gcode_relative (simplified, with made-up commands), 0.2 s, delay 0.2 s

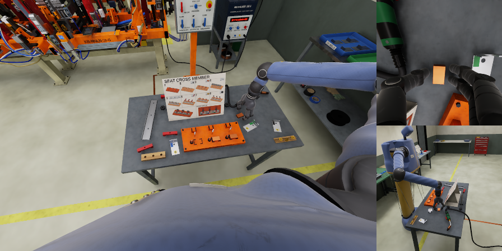R 671 -494 28, -1 1 -100, -97 -25 0, 44, tips 0 -34 177, 15 33 178, -15 32 178. Base. Head -8 58. Camera 125 -19 845, 52 -7 -85, -14 -99 -1

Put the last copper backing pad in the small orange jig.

G91 G1 X0.0 Y0.0 Z0.0 A0.0 B0.0 C0.0 S44.1
